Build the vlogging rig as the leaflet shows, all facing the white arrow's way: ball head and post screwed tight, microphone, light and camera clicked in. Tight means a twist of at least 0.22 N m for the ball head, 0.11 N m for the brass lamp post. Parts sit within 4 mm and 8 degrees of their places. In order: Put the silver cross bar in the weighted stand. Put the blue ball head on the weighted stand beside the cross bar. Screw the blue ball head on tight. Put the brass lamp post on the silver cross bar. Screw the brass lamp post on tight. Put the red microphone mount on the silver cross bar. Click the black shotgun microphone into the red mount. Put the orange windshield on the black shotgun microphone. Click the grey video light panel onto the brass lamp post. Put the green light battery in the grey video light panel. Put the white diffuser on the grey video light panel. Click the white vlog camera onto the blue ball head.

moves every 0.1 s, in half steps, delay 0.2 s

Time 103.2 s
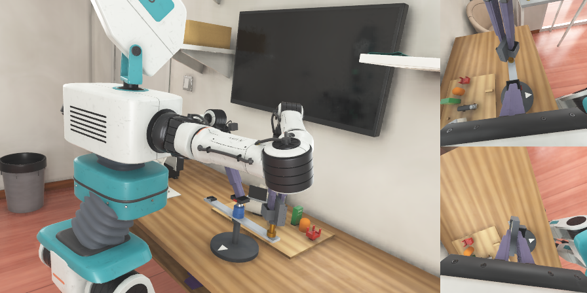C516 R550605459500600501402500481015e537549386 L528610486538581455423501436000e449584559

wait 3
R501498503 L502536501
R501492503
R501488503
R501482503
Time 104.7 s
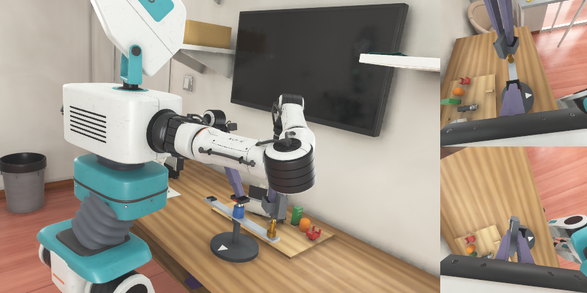C516 R550600460500600501402500480015e538550387 L528610486539580455423501436000e449585560

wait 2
R504504500
R506504501
R507504499
hold
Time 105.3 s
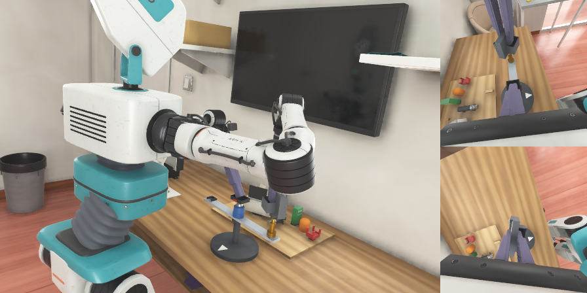C516 R550600460500600501402500480015e538550387 L528610486539580455423501436000e449585560

hold
hold
R508482506 L498500504
R514464516501498498500 L495468509
R527450534506486489500 L493450514
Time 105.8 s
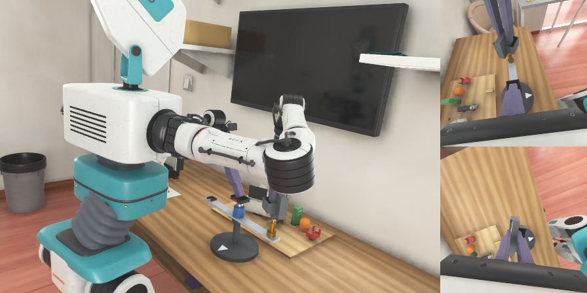C516 R551600459500600501402500480015e538550387 L528610486539580455423501436000e449585560

R539446552511472479500 L484454523502496501500
R545450562516462470500 L472466544505486503500
R547456565518456462500 L463470566510478503500
R545462564516452456500 L453468586514468503500e470476545
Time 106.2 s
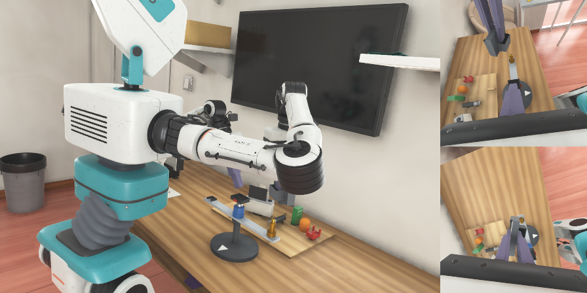C516 R556590466507600506405508470015e544552393 L526602489537582457424500435000e450580562

R542466562512452455500 L443470601518458505500e463474549
R540470561508452455500 L439472608516454504500e454474553
R538472561506454454500 L437474612515454501500e444462559
R537476560503456452500 L437474612514454498500e437448560
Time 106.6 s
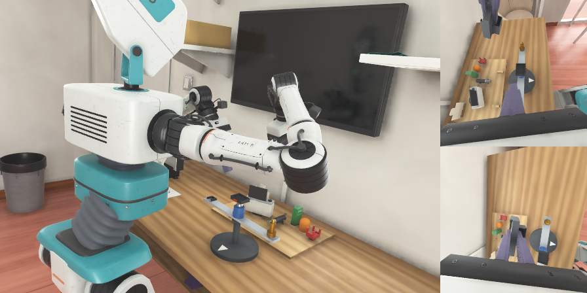C516 R566581480532592523428539443015e547552397 L516595507544586475441506419000e443575572

R535480559497456449500 L436474611513454496500e427434559
R532482560492458451500 L436476611510456494500e412436556
R532484560487460451500 L436476611507456495500e404440549
R530490559483460451500 L436476611505456494500
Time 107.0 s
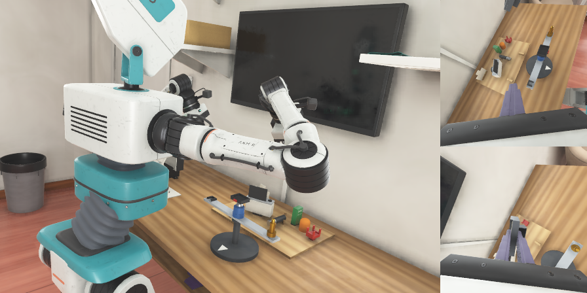C516 R575576493552576538470559425015e548552398 L503589531550586500472516405000e429564585

R528494560478462450500 L435476608504458493500
R526496559473464452500 L435478608502458492500e396476522
R526500559469464455500 L434478610502458492500e390474517
R524508558465464459500 L433476607500460491500e395488506
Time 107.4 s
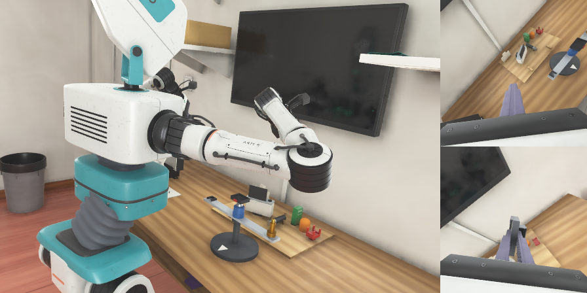C516 R581573506564560547515551415015e552555404 L489583555552583520505520402000e408557594

R522512557460466461500 L434478605498460490500
R519518555455466465500e522508552 L433480607497460489500
R515524553452464471500 L433480607497462489500
R514526550450464479500 L432480604497462489500
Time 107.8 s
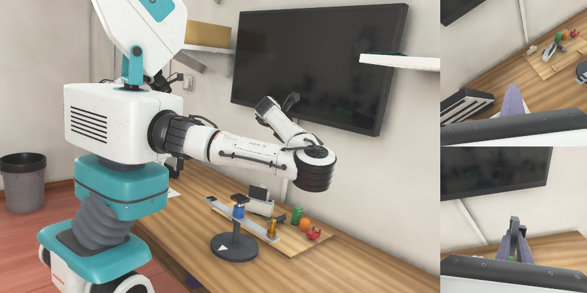C516 R587574519569552551550517415015e557558414 L474579578550579535536518408000e384554595

R511532548447464484500 L432482604495460488500
R508536545447464488500 L434486601495462488500
R506540541447462493500 L438490594495464488500
R503542538447460497500 L449494577498472490500
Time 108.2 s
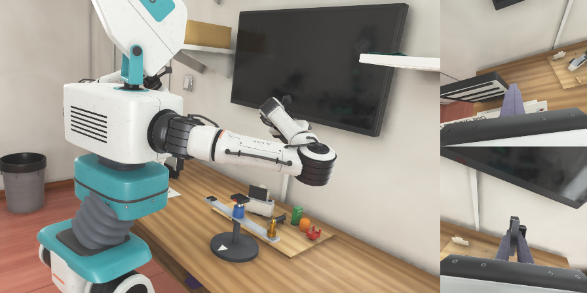C516 R590580531565559548571477433015e561559427 L459574601545576546562510422000e365555591

R500546534450458501500 L462502559499480493500
R499550533452458506500 L474510541500488496500
R496554529452456511500 L483516525
R492556528453454512500 L492512511
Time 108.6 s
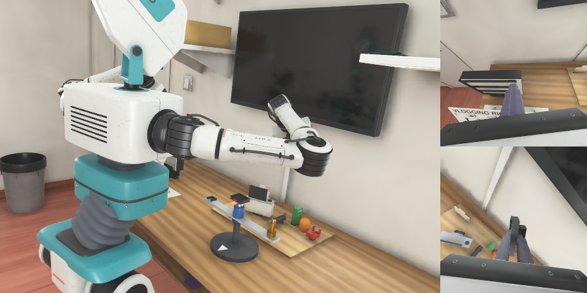C516 R591590539553575539585455471015e563559441 L448573618540575553578503437000e354556587

R492560525456454515500
R489564521459454519500
R487570520463452524500
R483582516466452527500
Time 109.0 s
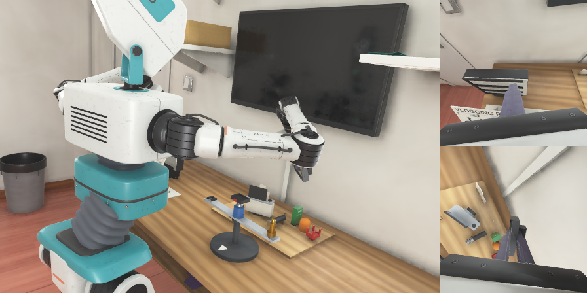C516 R589603545533591523591463516015e562558456 L446575622539574554579503439000e351557585

R482590513468454526500
R481594510476464519500
R483592507486476513500
R490574502495488506500
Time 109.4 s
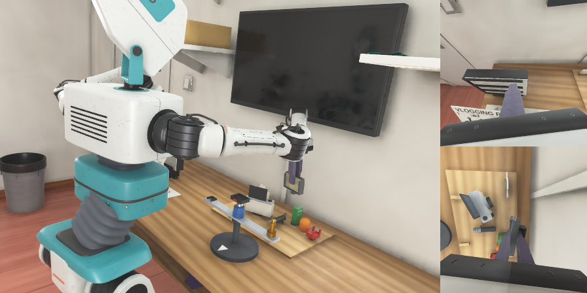C516 R586620549508600505583490555015e557560474 L446575622539574554579503439000e351557585

R496552498
R500526500
hold
hold
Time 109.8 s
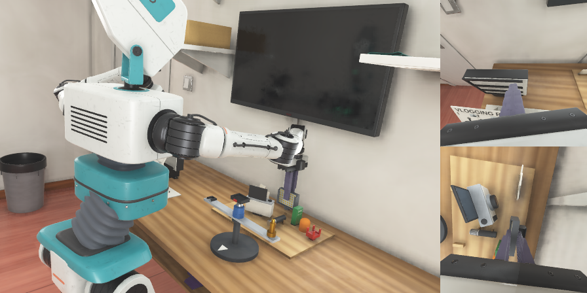C516 R583637550502600499577499564015e553567481 L446575622539574554579503439000e351557585

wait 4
R498498499
R497496501
hold
hold
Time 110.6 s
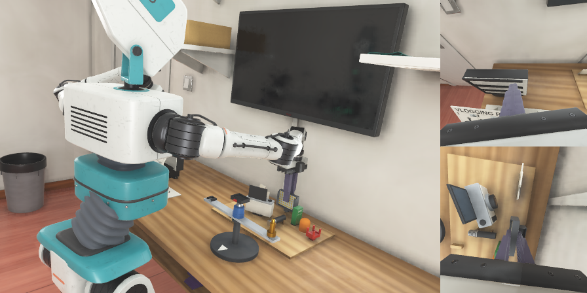C516 R583637550502600499577499564015e553567481 L446575622539574554579503439000e351557585

hold
R498500499
R498504499499500502500
R499506497
R498506499501502503500
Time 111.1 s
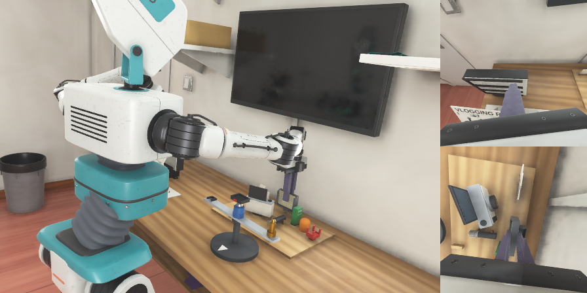C516 R583637550502600499577499564015e553567481 L446575622539574554579503439000e351557585

R500506500
R500508500
R500510500
R500510500
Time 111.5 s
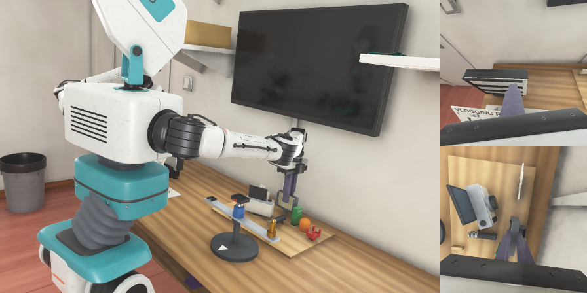C516 R582639550500600499577500563015e553568481 L446575622539574554579503439000e351557585

R500508500
R500508500
R500508500
R500510500
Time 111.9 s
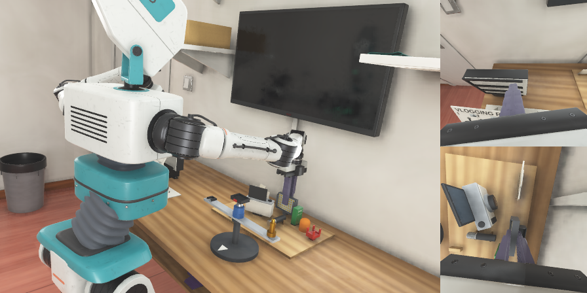C516 R582641550500600499577500563015e553569481 L446575622539574554579503439000e351557585

R500508500
hold
hold
R500500500
hold
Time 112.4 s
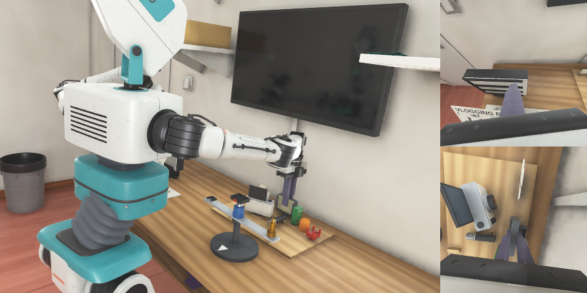C516 R582642550501600499577500563015e552569481 L446575622539574554579503439000e351557585

hold
hold
R500500500500500500513
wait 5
R500496500
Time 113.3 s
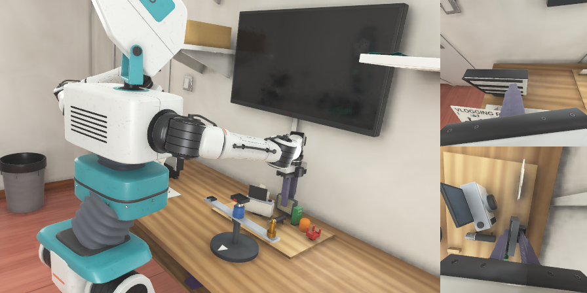C516 R582642550501600499577500563028e552569481 L446575622539574554579503439000e351557585

R500474500
R500450500
R500438500
R498440499
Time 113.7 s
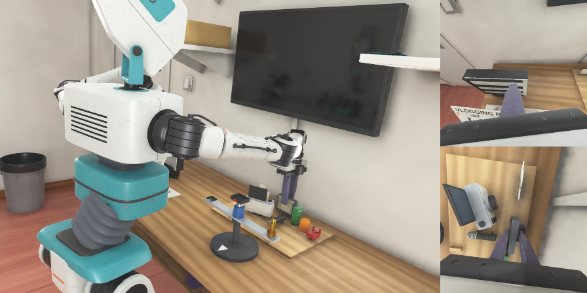C516 R582638550501600499577500563028e553568481 L446575622539574554579503439000e351557585

R496450491501498498500
R495462479503494495500
R492470464507486490500
R488472453511478483512
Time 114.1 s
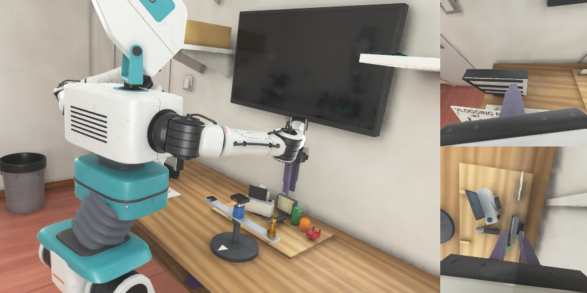C516 R582626548502600500577498564028e555563479 L446575622539574554579503439000e351557585

R484472440512470477500
R480472431514466473500
R477472423513462471500
R473470409509456471500
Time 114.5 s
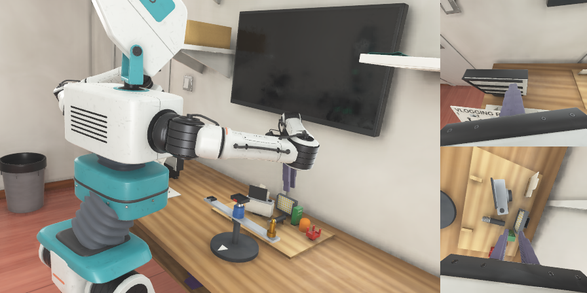C516 R579620537516598510562482576028e561562459 L446575622539574554579502439000e351557585

R468468397502452470500
R463470388496452473500
R462472388490454481500
R460474387480454490500
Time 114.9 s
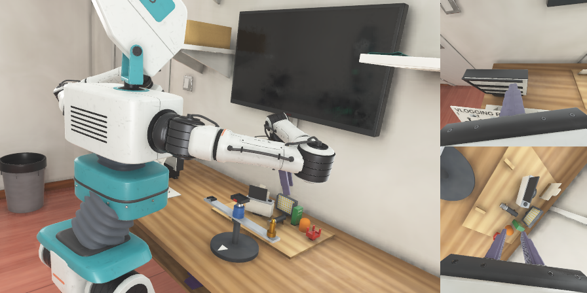C516 R573613517533591524528466590040e562560430 L446575622540574554579502439000e351557585

R459478384474452498500
R455480382469450507500
R454482381467450516500
R455484387466452523500
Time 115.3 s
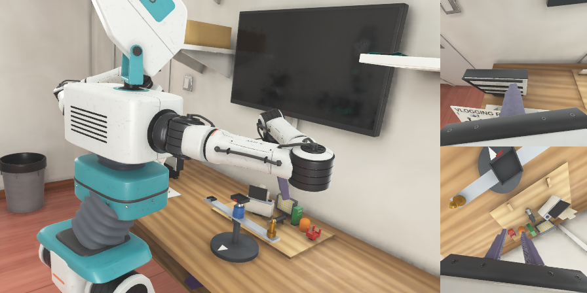C516 R564608492531592523492478597040e553555405 L446575622539574554579502439000e351557585

R458488395466456525500
R464494414473464526500
R472500433479472523500e484502483
R482508452485482515500e489506490
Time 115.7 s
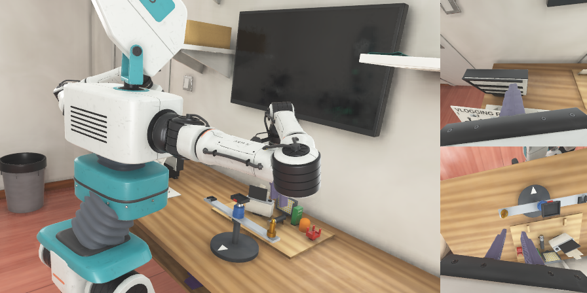C516 R554604468511599508461497592040e542553390 L446575622539574554579503439000e351557585

R489516469491490509500
R494524486
R498528495
R501518498
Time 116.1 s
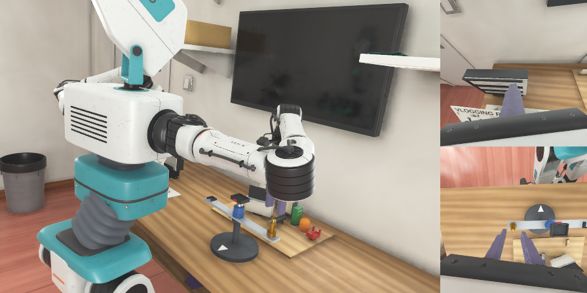C516 R550607459500600500450500587040e538553387 L446575622539574554579503439000e351557585

hold
hold
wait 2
R499516502
R499532502
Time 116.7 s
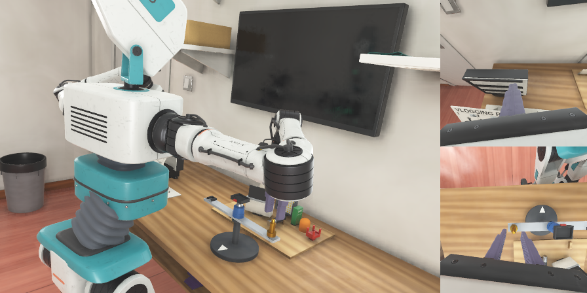C516 R550610459500600500450500587040e537553386 L446575622539574554579503439000e351557585

R500540500
R500538500
R500534500
R500530500
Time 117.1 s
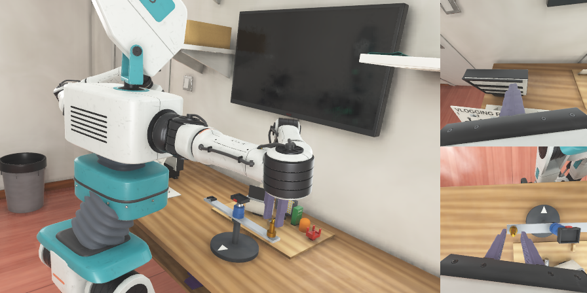C516 R550617459500600499450501587040e537552386 L446575622539574554579503439000e351557585

R500518500
hold
hold
R500500500500500500460
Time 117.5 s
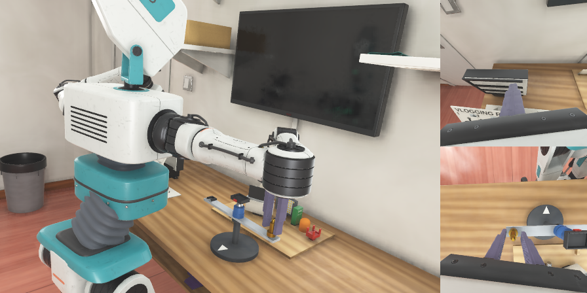C516 R550622459500600499450500587040e537552386 L446575622539574554579503439000e351557585

hold
hold
hold
hold
hold
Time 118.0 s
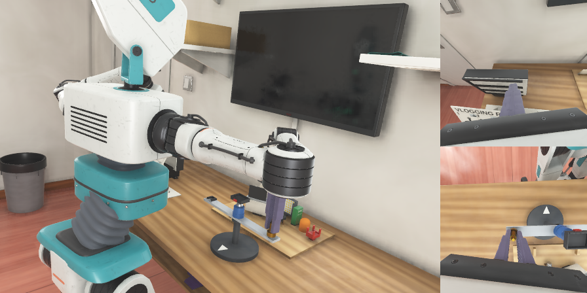C516 R550622459500600499450501587015e536552386 L446575622539574554579503439000e351557585

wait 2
R499500502500532500500
R499500502500566500500
R500500500502588501500
R502500501502600501500e498506499
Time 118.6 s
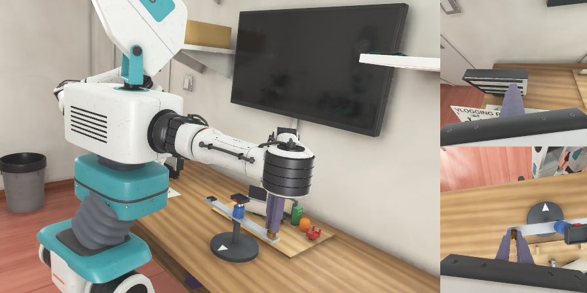C516 R550622459500600499465501594015e536552386 L446575622539574554579503439000e351557585

R502500501500608500500
R502500501500610500500
R500500500500608500500
R500500500500608500500
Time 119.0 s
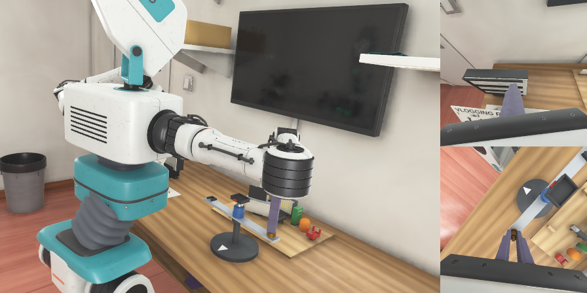C516 R550622459500600500539500592015e536552386 L446575622539574554579503439000e351557585

R500500500500608500500e499504497
R500500500500608500500
R500500500502608501500
R500500500502610501500
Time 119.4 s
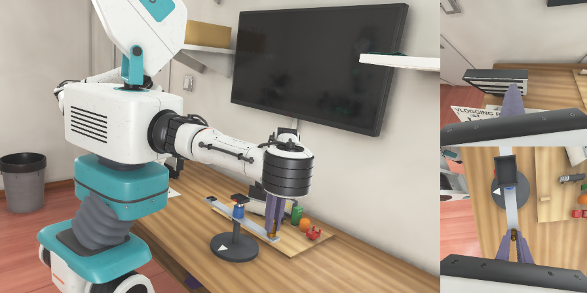C516 R550622459500600500594500535015e536552385 L446575622539574554579503439000e351557585

R500500500500610500500
R500500500500608500500e499502497
R500500500502608501500
R500500500502608501500
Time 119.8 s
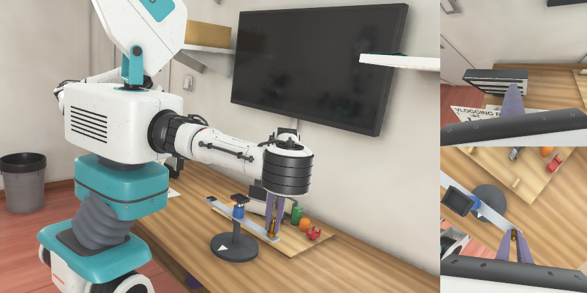C516 R550622459500600500589500455015e536551385 L446575622539574554579503439000e351557585

R498500499502608501500
R498500499502608501500e499504502
R498500499502610501500
R497500501502610501500
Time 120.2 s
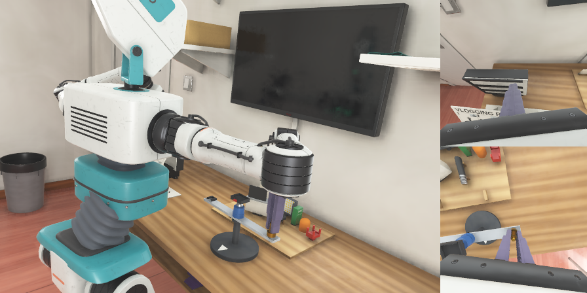C516 R551622459500600501529500404015e536551385 L446575622539574554579503439000e351557585

R497502501502608501500
R499502502502608501500e500504500
R499502502502608501500
R499502502502606501500
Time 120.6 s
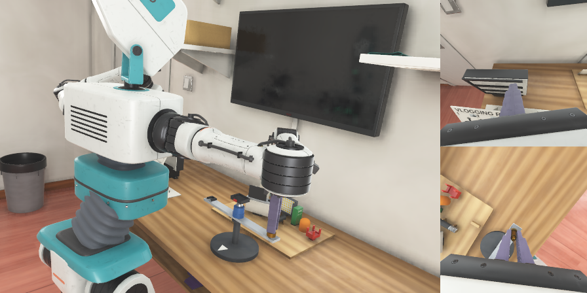C516 R551622459501600500450501414015e536551385 L446575622539574554579503439000e351557585

R499502502502594501500
R499500502502578501500
R499500502502546501500
hold
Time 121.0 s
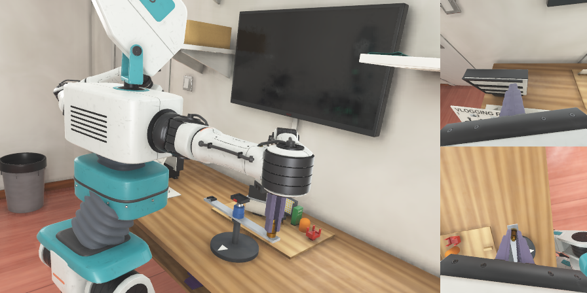C516 R550622459501600500405500470015e536551385 L446575622539574554579503439000e351557585

hold
hold
R499500502501500498519
R499502502501496498500
R499502502502468501500
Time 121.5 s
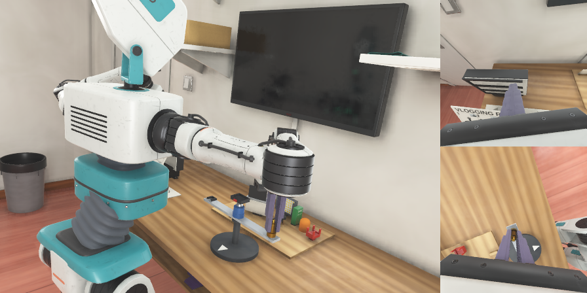C516 R550622459500600500401500483015e536551385 L446575622539574554579503439000e351557585

R499502502502434501500e498506499
R500500500501408498500
R500498500501394498500
R501500498500388500500
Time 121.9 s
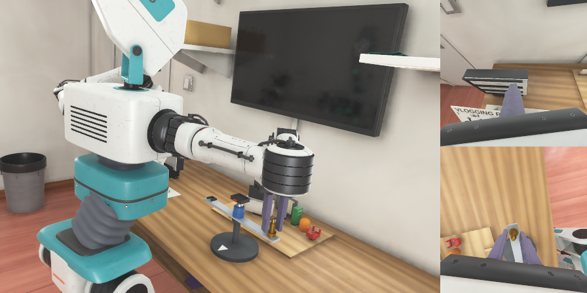C516 R550622459500600500408500460034e536551385 L446575622539574554579503439000e351557585

R502500501500386500500e499502497
R500500500501386498500
R500500500501386498500
R500500500500386500500
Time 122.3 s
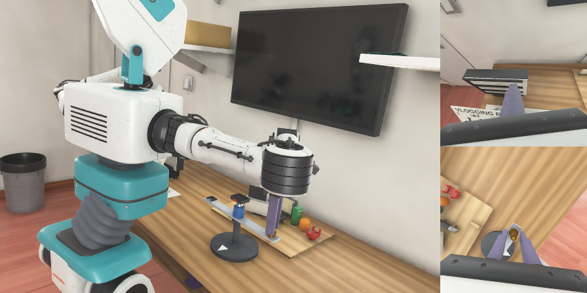C516 R550622459500600501467501406034e536551385 L446575622539574554579503439000e351557585

R500500500500388500500e503506504
R500500500500388500500
R500500500501386498500
R500500500501386498500
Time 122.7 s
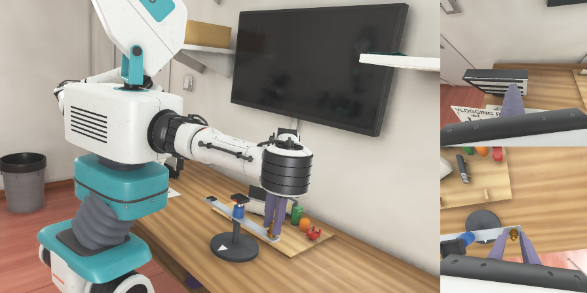C516 R550622459500600501550501413034e536551385 L446575622539574554579503439000e351557585

R500500500500386500500
R500500500498386499500e503506499
R500500500500386500500
R500500500500388500500
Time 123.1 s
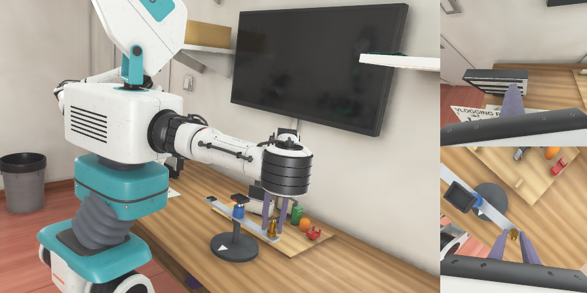C516 R550622459500600501598501481034e536551385 L446575622539574554579503439000e351557585

R500500500500388500500
R500500500500386500500
R500500500500386500500e504508502
R500500500501386498500
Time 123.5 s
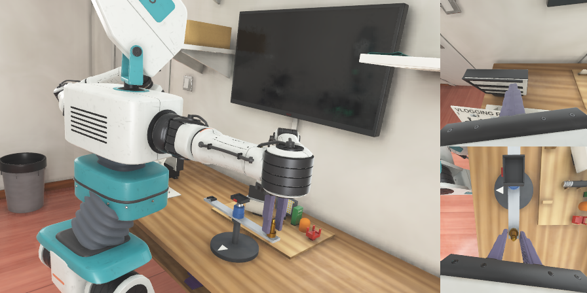C516 R550622459499600500579500561034e536551385 L446575622539574554579503439000e351557585

R500500500501386498500
R500500500498388499500
R500500500498388499500 L500500500
R500500500500386500500
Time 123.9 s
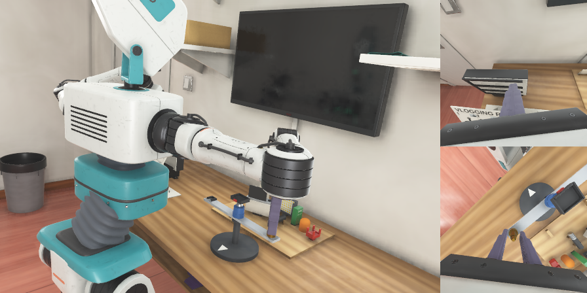C516 R550622459500600500505500600034e536552385 L446575622539574554579503439000e351557585

R501500498500388500500e500506500
R500500500500402500500
R500500500501420498466
R500500500501452498500
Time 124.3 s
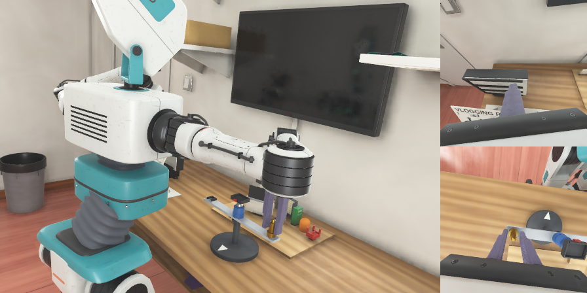C516 R550622459500600500429500570034e536552385 L446575622539574554579503439000e351557585

hold
hold
hold
hold
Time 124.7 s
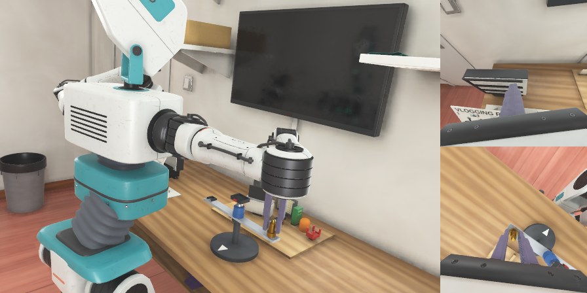C516 R550622459501600501408500538015e536552385 L446575622539574554579503439000e351557585

R500500500500506500500
R500500500499532502500
R500500500499564502500
R500500500500592500500
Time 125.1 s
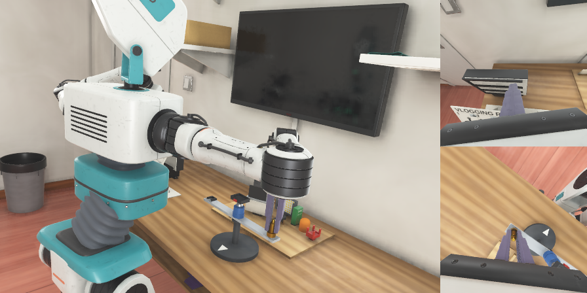C516 R550622459501600501408500540015e536552385 L446575622539574554579503439000e351557585

R500500500500606500500e503504504
R499500502499612502500
R499500502499614502500
R499500502501614503500
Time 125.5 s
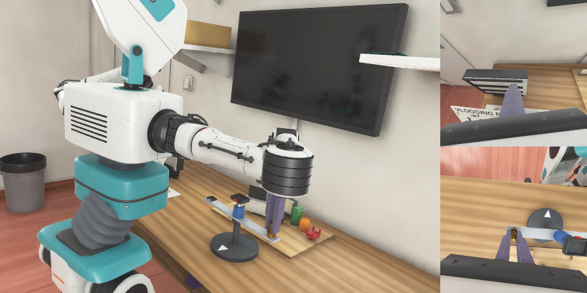C516 R550622459501600500449500586015e536552385 L446575622539574554579503439000e351557585

R499500502501614503500
R499500502501614503500e499504497
R499500502502612501500
R499500502502612501500
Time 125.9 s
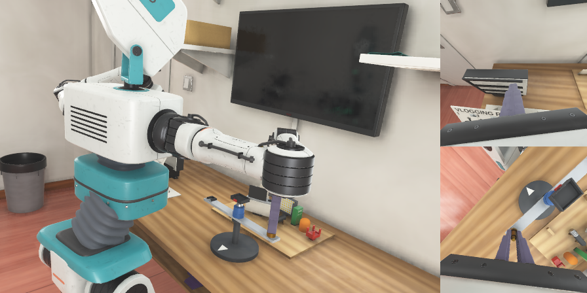C516 R550622459500600500532500595015e536551386 L446575622539574554579503439000e351557585

R499500502502614501500
R499500502502614501500e497502496
R499500502502614501500
R499500502502614501500
